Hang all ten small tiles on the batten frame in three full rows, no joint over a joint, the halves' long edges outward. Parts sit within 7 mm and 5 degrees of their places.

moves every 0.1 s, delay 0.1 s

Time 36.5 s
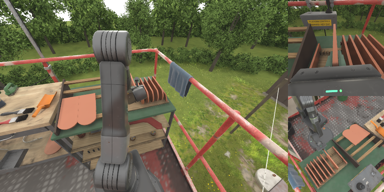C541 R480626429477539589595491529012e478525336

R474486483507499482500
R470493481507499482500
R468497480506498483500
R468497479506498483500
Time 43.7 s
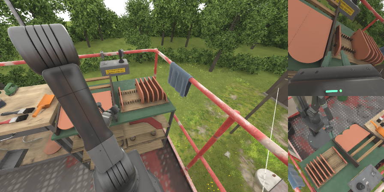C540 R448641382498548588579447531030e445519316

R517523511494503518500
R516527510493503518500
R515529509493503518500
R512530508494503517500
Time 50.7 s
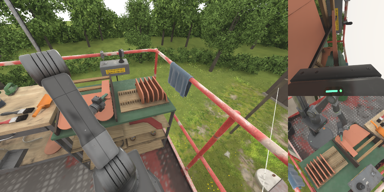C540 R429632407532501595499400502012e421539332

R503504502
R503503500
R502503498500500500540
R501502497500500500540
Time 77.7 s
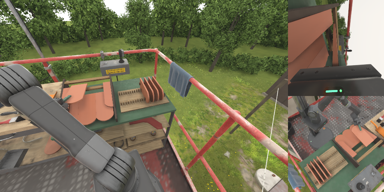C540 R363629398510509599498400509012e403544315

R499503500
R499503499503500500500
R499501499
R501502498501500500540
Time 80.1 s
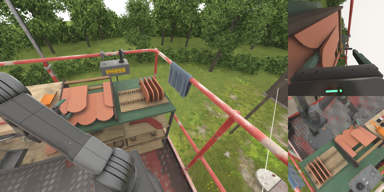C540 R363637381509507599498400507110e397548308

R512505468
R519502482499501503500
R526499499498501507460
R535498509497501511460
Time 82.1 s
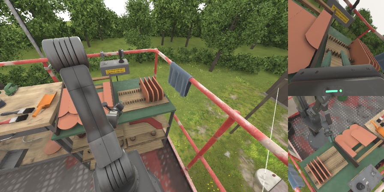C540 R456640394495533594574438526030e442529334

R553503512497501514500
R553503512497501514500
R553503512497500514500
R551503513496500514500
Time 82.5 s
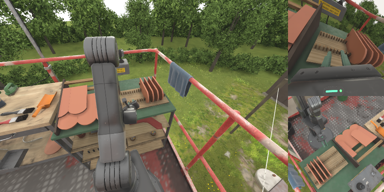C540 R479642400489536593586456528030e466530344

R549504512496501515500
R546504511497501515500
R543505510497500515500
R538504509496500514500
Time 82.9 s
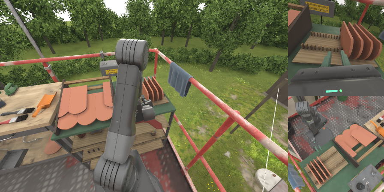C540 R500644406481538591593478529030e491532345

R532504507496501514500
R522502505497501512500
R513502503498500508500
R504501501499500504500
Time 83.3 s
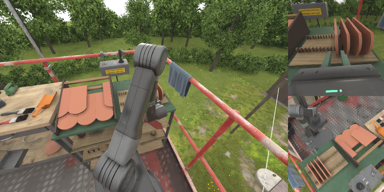C540 R512646409474538589596498529030e507536343

hold
R499499499
hold
R499499501
R495499511
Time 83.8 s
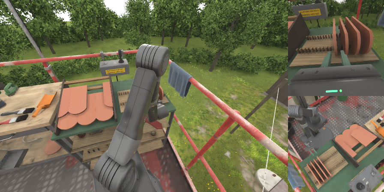C540 R513646409474538589596500529030e509537343

R491499523
R489500534
R487500541
R486500542
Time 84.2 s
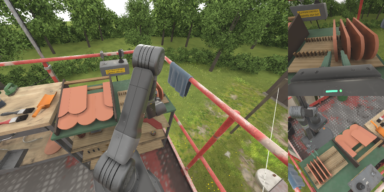C540 R510646418473538589596500529030e505538347

R487499538
R491498528
R494499519500500500470
R497499509
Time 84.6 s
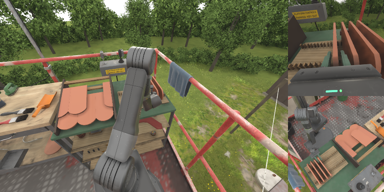C541 R505646434473538588596500529030e499541352

R498499503
hold
hold
hold
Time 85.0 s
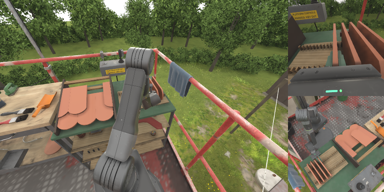C541 R504646437473538589596500529012e497542354

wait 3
R498499498
hold
R498499498
hold
hold
R498493499
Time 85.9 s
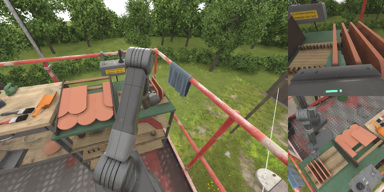C541 R504647437474538589596500528012e497542354

R498485499501500501500
R499470498502500501500
R498457498504499501500
R493451497505499498500
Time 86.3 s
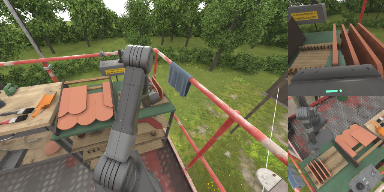C541 R504642436474540588596500528012e496538349

R486449496506499493500
R476454493506499488500
R466462490507499484500
R457476487507499483500
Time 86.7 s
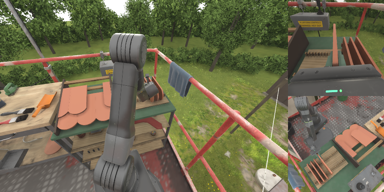C541 R498623435478539589595488529012e487525335

R451487486507499483500
R448493485507498482500
R448496485507498482500
R449497485507498482500
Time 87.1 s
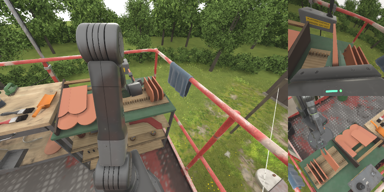C541 R479616430488537592588461527012e472519325

R449497485506498482500
R448496484506498482500
R448496484506499482500
R449496485507499482500
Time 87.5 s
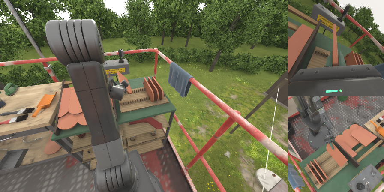C541 R456616424495533594573437526012e461517319

R449496485507498482500
R449497485506498481500
R449496485506498481500
R449495486507498482500
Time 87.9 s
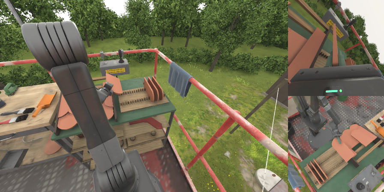C541 R434616417503527596553418521012e450518317

R449496486507498482500
R449500486507498482500
R450505486507498482500
R455512487506498482500
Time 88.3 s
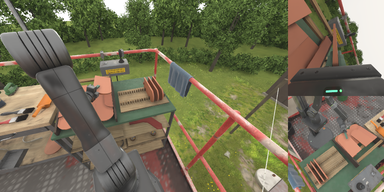C540 R412616411508518598528405516012e436523317

R462516489506499482500
R474514492506499486500
R485508495505499490500
R495502497503499495500
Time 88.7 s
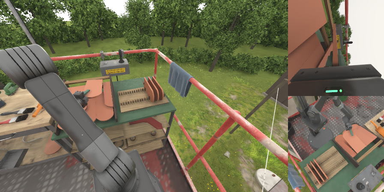C541 R395623406510510599503401510012e421532319

hold
R501497500
hold
hold
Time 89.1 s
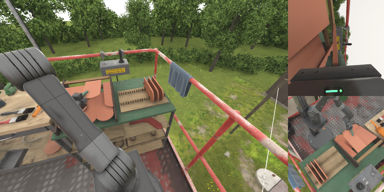C541 R393624406509509599499400509012e418534319

hold
R502497500
R503497500
hold
hold
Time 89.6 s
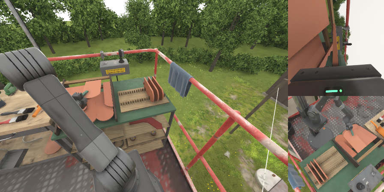C541 R394624406509509599499400509012e419534319

hold
R501501500502500499500
R501506501
R501509502503501499500
R501510502
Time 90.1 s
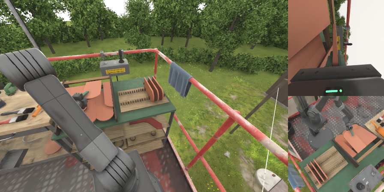C540 R394626406509509599498400509012e417535320

R500510502
R501507502503500500500
R501504501
R501502500
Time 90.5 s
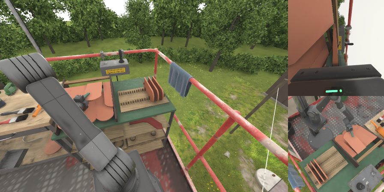C541 R394631408510508599498400508012e414539323

R501501499
R501502498501500500540
R501501498501500500540
R502499499502500499540
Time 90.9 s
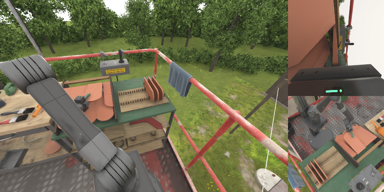C541 R393633408510509599498400509012e413540324

R502498499502500499540
R501499499502500500540
R501500499501500500540
R501499499500500500540
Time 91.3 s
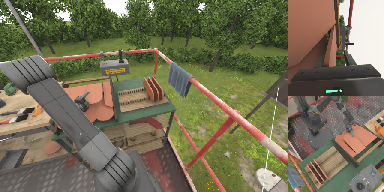C540 R394633408510507599498400507061e412541324

R501498498499500500528
hold
hold
hold
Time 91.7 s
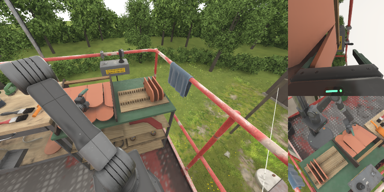C540 R393633408510506599497400507110e412541324

R503502487
R504505476
R504507467
R505508465
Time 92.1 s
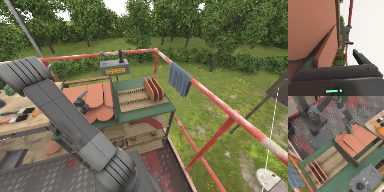C541 R394635401510506599498400507110e410541322

R505508466
R505507470
R507506468
R512505468
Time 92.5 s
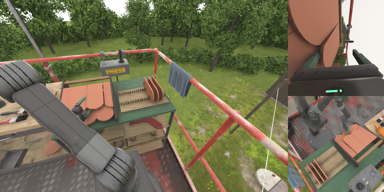C540 R396638387510507599498400507110e406542316

R519502482499500504500
R526499499498500508460
R535498509497501512460
R542498510496501516460
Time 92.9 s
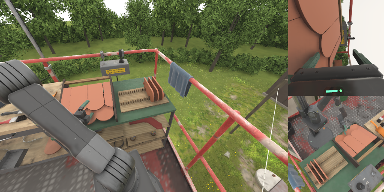C540 R405639382509509599506401509110e406540314

R547498511495501517460
R549498511495501517460
R552499512496501517460
R554500513496501517500
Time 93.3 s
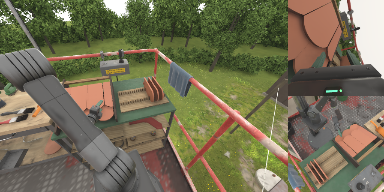C540 R425638387507518598530406516070e417534320

R555501513496501517500
R554501512496501517500
R554501512496501516500
R554502512496501516500
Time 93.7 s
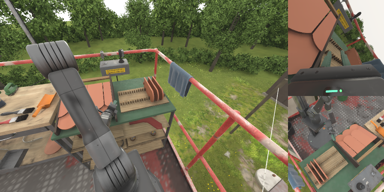C540 R448639393502526597553418521030e432531331

R554502512496501516500
R554502512496501515500
R554502513496501515500
R553503513496500516500
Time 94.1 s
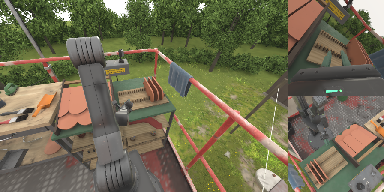C540 R471640399497532595571434525030e454530341

R553503512497500516500
R553504512496501516500
R552504512496501517500
R550504512496501517500
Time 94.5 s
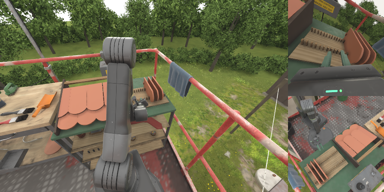C540 R494642405489536593585455528030e481531345

R547505511496501517500
R544505510496500517500
R539505509496500518500
R533505507496501517500
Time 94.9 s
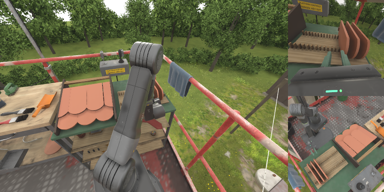C540 R515645410480538590594481529030e504534343

R522504505496501513500
R512502503497500509500
R505500501499500505500
hold
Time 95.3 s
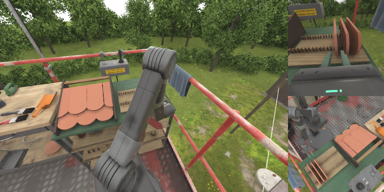C540 R523646412474538589596499529030e515538341

R499499499
R498499499500500500500
hold
R499499501
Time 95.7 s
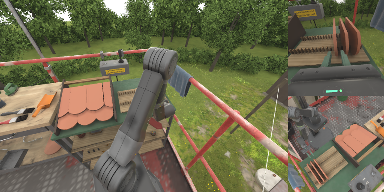C540 R524646412474538589596500529030e516539341

R496500511
R492500522
R488500533
R487499541
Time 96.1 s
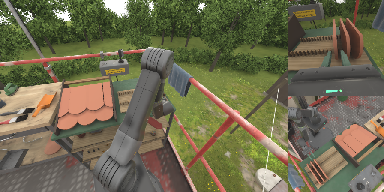C540 R521646419473538589596500529030e514539344

R487499542
R487499538
R490499529
R494499519500500500470
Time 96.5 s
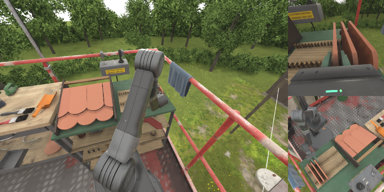C541 R516646436473538589596500529030e507543351

R497498509
R499499503
hold
hold
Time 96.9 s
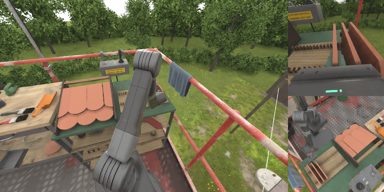C541 R515646440473538589596500529012e505544353

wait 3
R499499499
R498499498
hold
R498500498
hold
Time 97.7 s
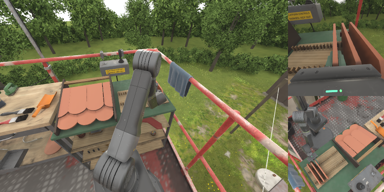C541 R515646440474538589596500528012e505544353

hold
R499493498
R499485499501500501500
R498469499
R497457498504499501500
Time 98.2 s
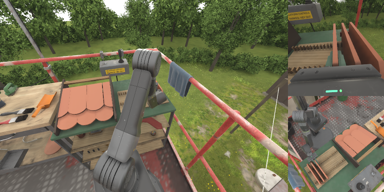C541 R515645440474539588596500528012e504542351

R493449497505499498500
R485449496505499495500
R475452496505500492500
R467456495505499490500
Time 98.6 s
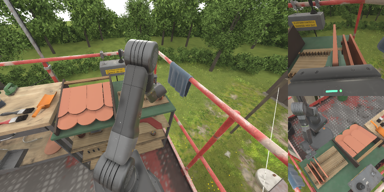C541 R512626439475539589596495529012e498531340

R459460493505499490500
R456465492506499490500
R451475492506499489500
R448483492505499489500
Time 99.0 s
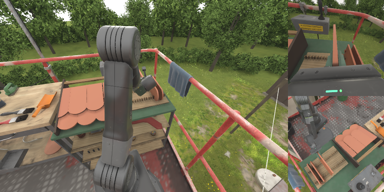C541 R495610437481538591594478528012e483520327

R446491491505498488500
R446495491506498488500
R446497491505499488500
R445497491505499488500
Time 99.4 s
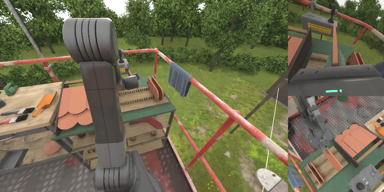C541 R473606434487536592588460528012e470516319

R445497490505498488500
R445497490505499487500
R445496491505499487500
R445496491505499487500
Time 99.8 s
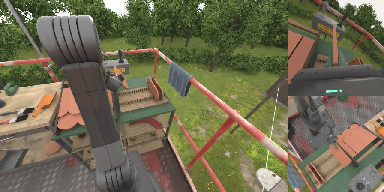C541 R449607430493534594578444526012e462515314

R446496491505498487500
R446496491505498487500
R446496491505498487500
R445496491506499488500
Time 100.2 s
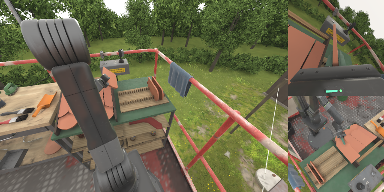C541 R425606427499531595565428524012e453517315

R445496491506499488500
R445496491505498487500
R446496492505498487500
R447496492506499488500
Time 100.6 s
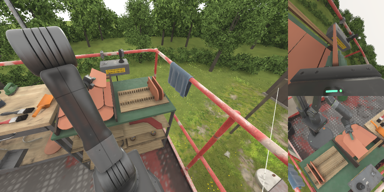C541 R402606423504526596550416521012e441521317

R446496492506499488500
R446496491505498487500
R446496491505498487500
R447497492505499487500
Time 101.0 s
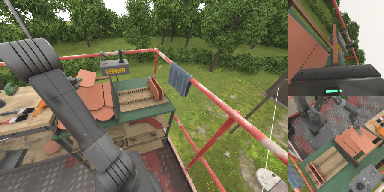C541 R378606420507520598533407517012e427528318

R447501492506499488500
R448505492506498488500
R453512492505498487500
R461517494505499488500
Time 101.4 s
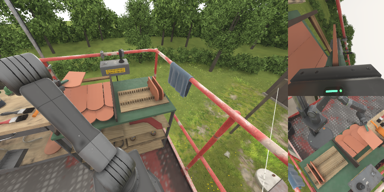C541 R354607416509514599514402513012e411539319

R472515496505499490500
R483509497504499493500
R494501498503500496500
R500498499
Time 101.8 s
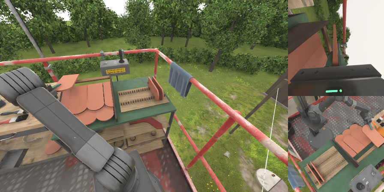C541 R341614414510509599499400509012e401550320

hold
R502497500503500500500
R502497500504500500500
hold
